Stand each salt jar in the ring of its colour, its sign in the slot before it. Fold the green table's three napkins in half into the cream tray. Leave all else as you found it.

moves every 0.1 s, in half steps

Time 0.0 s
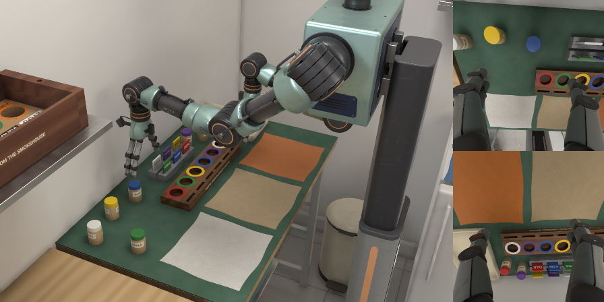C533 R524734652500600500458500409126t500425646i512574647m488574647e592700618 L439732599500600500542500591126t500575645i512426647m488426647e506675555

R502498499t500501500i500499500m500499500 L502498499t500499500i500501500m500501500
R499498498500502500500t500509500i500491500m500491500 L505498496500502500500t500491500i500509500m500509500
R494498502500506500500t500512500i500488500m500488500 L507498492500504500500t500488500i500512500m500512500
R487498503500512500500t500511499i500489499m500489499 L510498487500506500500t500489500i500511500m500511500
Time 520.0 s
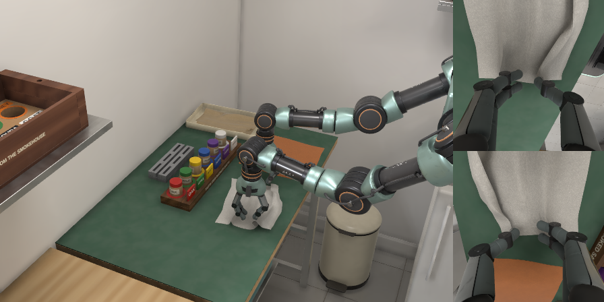C533 R533766624498600496403499525028t500477645i512521647m488523646e611694608 L522766576501600504597500475018t500518646i512483647m488483647e588707530

R501496502t500505499i500496499m500496500 L497494502500500497500t500495499i500504499m500504499
R500496503499500498500t500502500i500499500m500497500 L496498505499500498500t500488496i500510497m500510497
R500496503t500504499i500497499m500497499 L495498506498500497500t500498500i500501500m500501500
R500494503500500497500t500499500i500501500m500499500 L494498509t500494498i500505499m500505499
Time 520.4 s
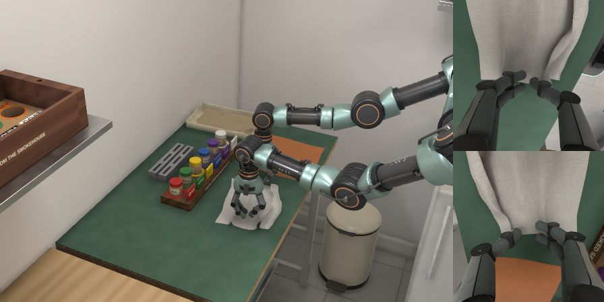C533 R532766624500600496403501525022t500480645i512519646m488520646e609690610 L520765578503600503597497475004t500510643i512489645m488489645e585705531

R501496502 L495498506500500497500t500505502i500497502m500497502
R500496500 Li500498501
L502498499
hold
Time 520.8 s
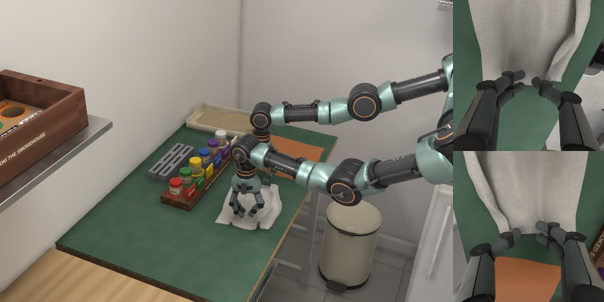C533 R531766625501600496403502525023t500479645i512519646m488520647e607685611 L519766579505600503597496475011t500514645i512487646m488486647e583702532

hold
hold
hold
R507502500e500502503 L502502499
R507514500e500514503 L502514499e494510502
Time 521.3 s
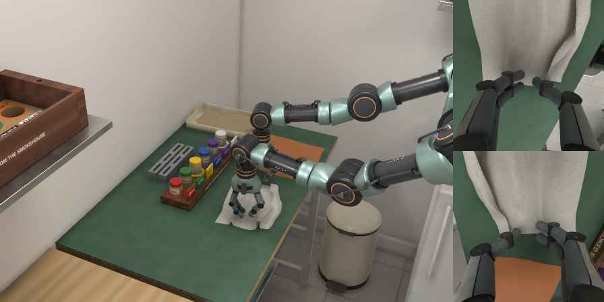C533 R532766625501600496403502525024t500479645i512520646m488520647e607686611 L519766579505600503597496475012t500515645i512486646m488486647e583703532

R506526498e498526501 L502526499e494524502
R504530499e497530502 L502532499e494530502
R504520499e497522502 L502524499e496522501
R504506499
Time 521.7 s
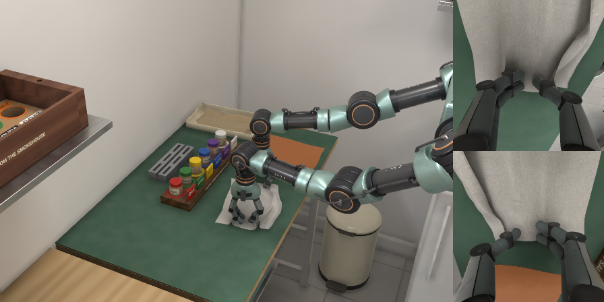C533 R531772625501600496403502525024t500479645i512520646m488520647e607692611 L519772579505600503597496475012t500515645i512486646m488486647e583709532

hold
hold
hold
hold
hold
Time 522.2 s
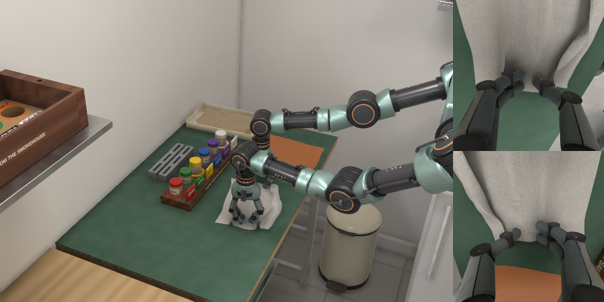C533 R532772625501600496403502525024t500479645i512520646m488520647e606692611 L519772579505600503597496475012t500515645i512486646m488486647e583709532

hold
R506498498 L503500498
hold
R506500498 L503502498
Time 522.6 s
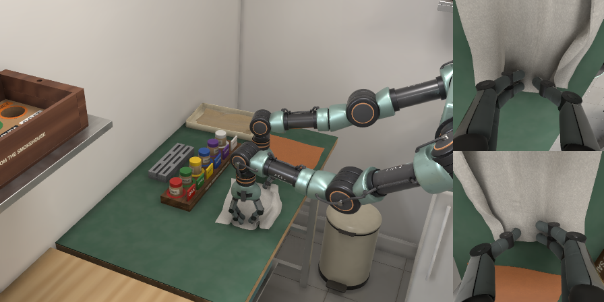C533 R531772625501600496403502525024t500479645i512520646m488520647e606691612 L519772579505600503597496475012t500515645i512486646m488486647e583709532

hold
L503500500
hold
Rm500501501
hold
R509498498
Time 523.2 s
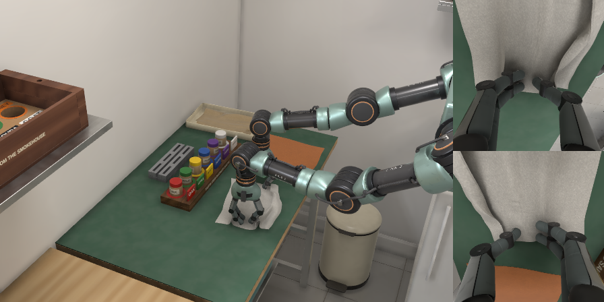C533 R531773625501600497403502525023t500479645i512520646m488519646e606690612 L519773579505600503597496475011t500515645i512486646m488486647e583709532

Rm500502501
hold
hold
Rt500493500i500507500m500509500 L504500499t500507500i500493500m500492500
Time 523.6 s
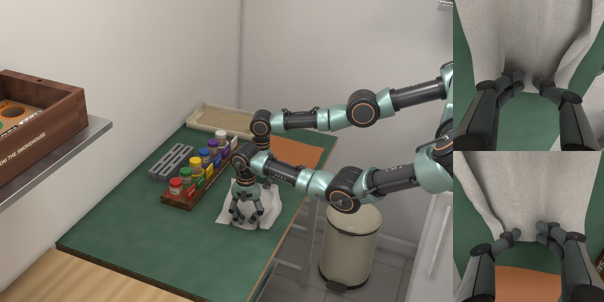C533 R531772625501600497403502525024t500479645i512520646m488520647e606691612 L519773579505600503597496475012t500515645i512486646m488486647e583709532

R510500497m500511500 L506500498t500513500i500487500m500483499
R512498496m500511500 L508500497t500512500m500482500
R512498496m500510500 L506500498m500483500
R510498497m500508501 L506500498m500488500
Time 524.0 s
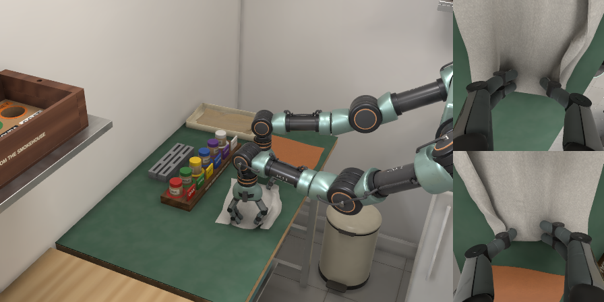C533 R533773624501600496403502525038t500472645i512526646m488528646e608695610 L520773578505600503597496475037t500527645i512475646m488473645e584710532

R509500498m500505501 L508500497m500491501
R509500498t500501500i500499500m500501501 L508500497m500491501
Rt500505499i500497500m500497500 L508500497t500497499i500503499m500501501
Rt500508498i500494499m500493499 L508500497t500492498i500506499m500506500
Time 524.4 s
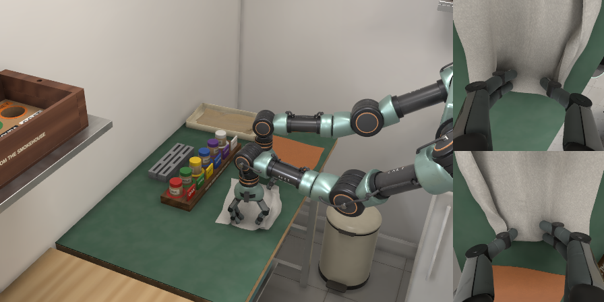C533 R533773624501600496403501525035t500475645i512525646m488530646e610698609 L522773578504600503597497475039t500527645i512475646m488467646e585711532

R504500499t500507498m500492499 L508502497t500488497i500509498m500511499
Rt500503500 L510502497
Rt500493502i500505501m500499501 Lt500507502i500495501m500504501
Li500492502m500502502
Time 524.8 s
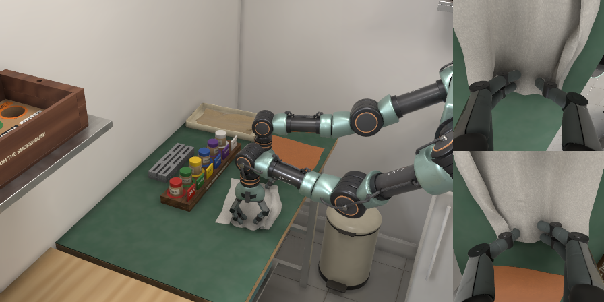C533 R533773624501600497403502525032t500476645i512523646m488527646e609698610 L522773578504600503597497475030t500522644i512478645m488472646e586712531

hold
Rm500500501
hold
R504502499 L504504499500500500500
R504504499500500503500 L504506499500500503500
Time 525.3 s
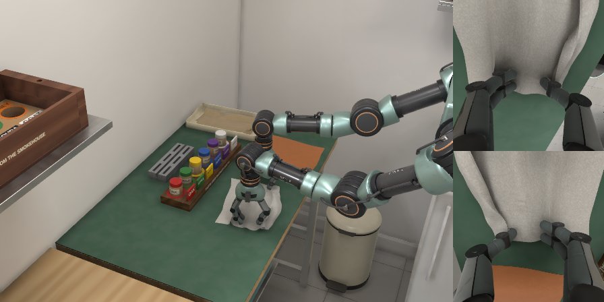C533 R533772624501600497403501525037t500472645i512526646m488527647e609698610 L522773578504600503597497475038t500528645i512473647m488473647e586712532

R506506498 L506506498501500504500
R507506500500500503500 L506506498501500504500
R506506498 L506508498
R506506498500500500500 L504508499500500500500
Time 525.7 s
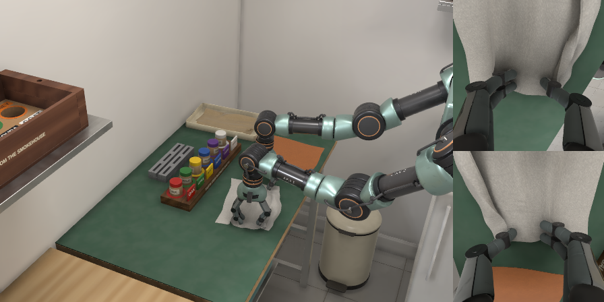C533 R533773624498600497403499525037t500472645i512526646m488527646e611701609 L522773578500600504597501475038t500528645i512473647m488473647e589714531

R506508498
Rm500501501 L503510498t500501500m500502500
hold
hold
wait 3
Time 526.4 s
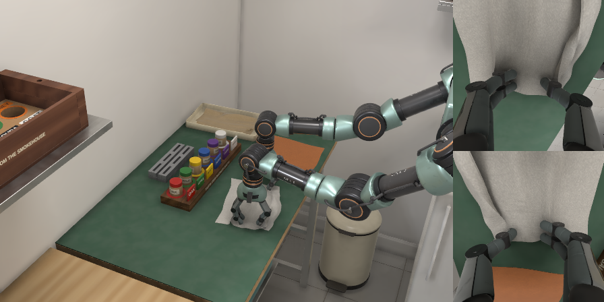C533 R533773624497600498403498525037t500472645i512526646m488527646e611701608 L522773578499600504597501475038t500528645i512473647m488473647e589714531

R506508498500500500500 L504510499500500500500
R506510498 Lt500501501
hold
hold
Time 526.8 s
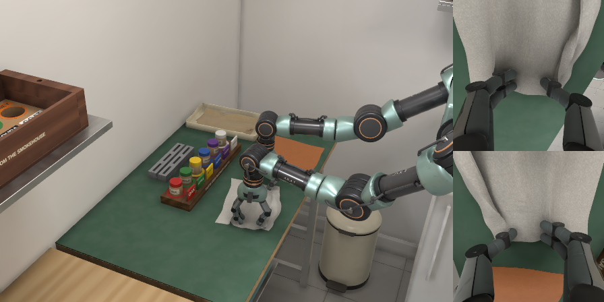C533 R533773624497600498403497525037t500472645i512526646m488527647e612702608 L522773578499600504597502475038t500528645i512473647m488473647e589714531

Rt500499501 Lt500501501
L504512499
Rt500498501
R504510499
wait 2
Rt500505500i500495500m500495500 Lt500495500i500505500m500506500
hold
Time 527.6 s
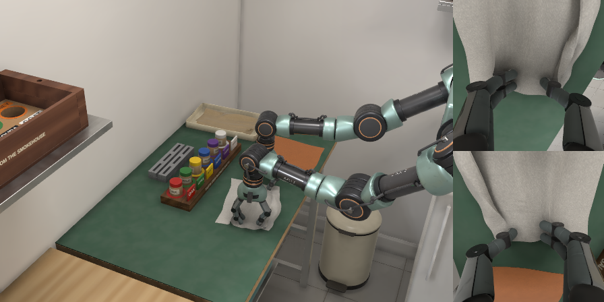C533 R534773624497600498403498525036t500473646i512526646m488527647e612701608 L522773578499600504597502475037t500527645i512474647m488473647e589714531

Rt500505500i500495500 Li500505500m500502500
Rt500506499i500496500m500499499 Lt500498500i500501500
Rt500510497i500495498m500492498 Lt500490497i500506498m500510497
Rt500518494i500489496m500484496 Lt500481493i500513496m500517495
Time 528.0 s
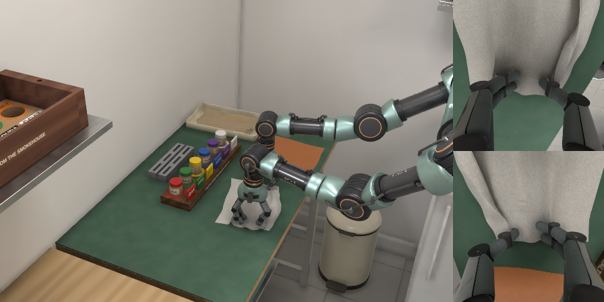C533 R534773624497600498403498525026t500479644i512518645m488527646e612701608 L523773578499600504597502475029t500524645i512481646m488475646e589714531

Rt500524490i500484494m500479494 L502512499t500475490i500516494m500521493
Rt500517493m500480495 Li500513495m500517495
Rt500507498i500493499m500487497 Lt500493498i500507498m500511498
Rt500499502i500498501m500495500 Lt500502503i500501501m500503501
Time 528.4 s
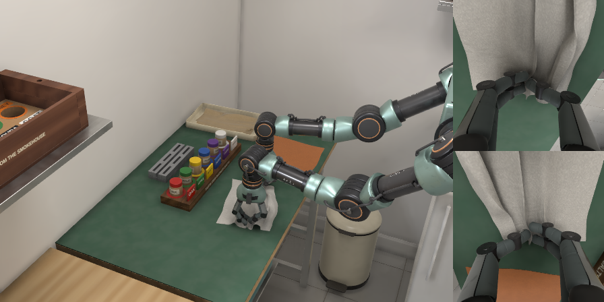C533 R533774625497600498403498525000t500495639i512509643m488512643e612702608 L522774578499600504597502475000t500504638i512492642m488490642e589714531

Rt500496504i500500502m500499502 Lt500505504i500499502m500500502
Rt500495504i500501502m500500502 Lt500506504i500498502m500499502
Rt500495503i500502502m500501502 Lt500505503i500497502m500498502
Lt500504503i500497502
Rt500496502i500502501 Lt500505503i500497502m500497503
Rt500501500i500498499m500498500 Lt500500501i500501500m500501501
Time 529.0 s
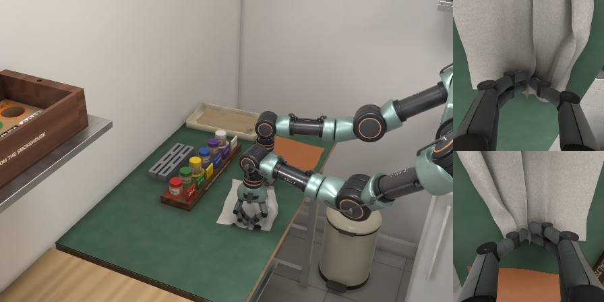C533 R533773624497600498403498525003t500491643i512509645m488512645e612702608 L522773578499600504597502475003t500509643i512490645m488489644e589714531

Rt500509497i500492497m500492498 Lt500492496i500508497m500508498
Rt500516492i500487494m500486495 Lt500484492i500514494m500514495
Rt500515492i500488495m500486495 Li500513495
Rm500486495 Lt500487494
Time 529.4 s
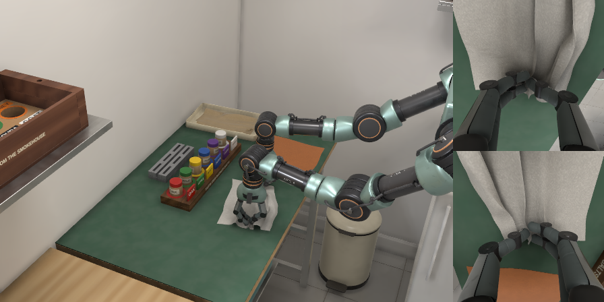C533 R533773624497600498403498525000t500494642i512507644m488511644e612702608 L522774578499600504597502475000t500505641i512494644m488492644e589714531

Ri500487495 Li500512495m500512496
hold
Rt500515492 Lt500487493m500513495
Rm500486495 Li500513494
Ri500487494
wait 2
R506502498497500500500 L506504498499500496500
R506498498496500498500 L504500499498502491500
R504492499495502496500t500516492 L500494500497502487500
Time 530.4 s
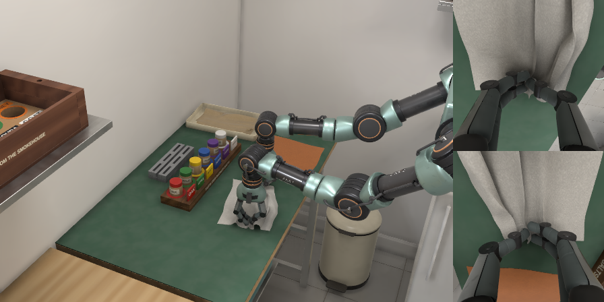C533 R533773624497600497403498525000t500494642i512506645m488509644e612702608 L522773578501600503597500475000t500504642i512494644m488492644e588713531

R503486500494502495500m500487495 L498488501498502484500
R501478502495502496500t500515492i500486494m500489495 L494480502498502484500t500486492
R501476502493502498500 L493476500498502484500i500513494
R502474499495504496500 L493472500499502488500
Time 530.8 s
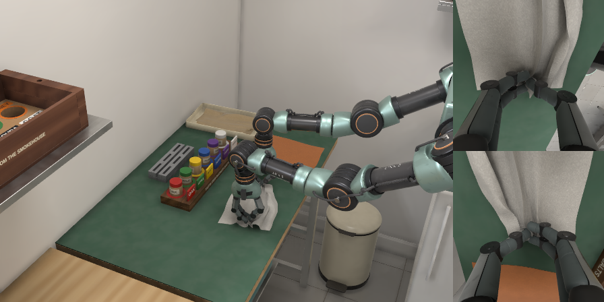C533 R533770625500600493403502526000t500495642i512506645m488506644e610698610 L521771579512599501596489474000t500504642i512494644m488493644e580706533

R503472500496504495500m500489495 L494472502500502493500
R503472498499504496500 L495472504500504497500m500513494
R504470499501504494500 L494470502500506500500
R504470499501506494500t500516491 L494470502500506500500
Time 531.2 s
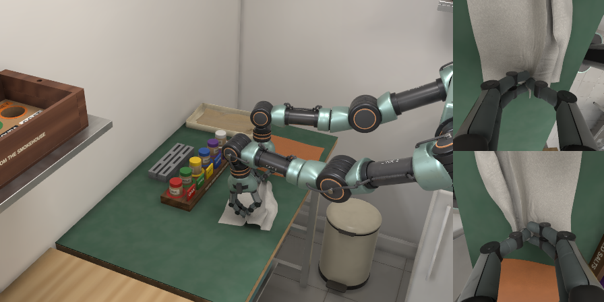C533 R533765625503600491404506529000t500495642i512506645m488506644e608695611 L519765579515599500595485471000t500504642i512494645m488493644e576701533

R504468499502506496500 L494468502500506500500
R504468499500506497500m500489495 L493468500500506500500
R503466498500506497500 L493468500501506502500
R504468499499504496500i500485493 L494468502
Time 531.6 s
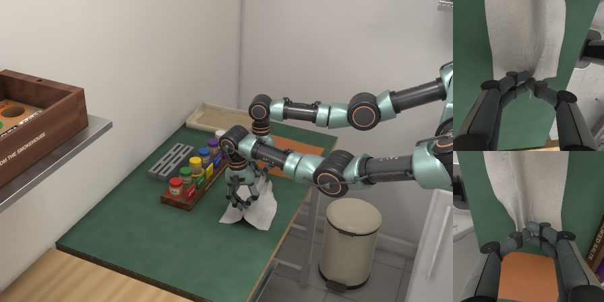C533 R533759625506599492406508533000t500495642i512506645m488506644e607693611 L517759580515599500593486467000t500504642i512494645m488493644e574697534

R504468499500504497500 L497468502500504500500
R504468499500504497500 L497468502501506502500
R504470499500504497500 L497470502i500513494
R503468500500504500500 L496470501500504503500
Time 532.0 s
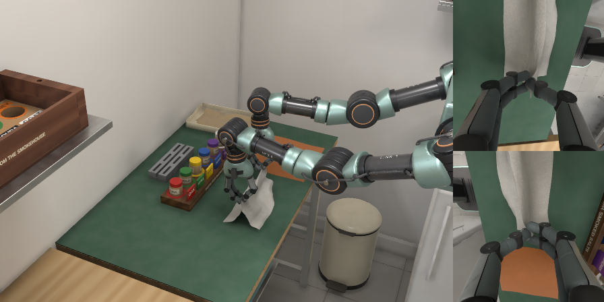C533 R533753625508599491407510536000t500495642i512506645m488506644e606691611 L516753581514599500592487464000t500504642i512494645m488493644e573695535

R504468499500504500500 L496468501500504503500
R504468499500504500500 L497468502501504502500
R504470499499504498500 L498468501501504502500
R503470500499504498500 L497470500501504502500
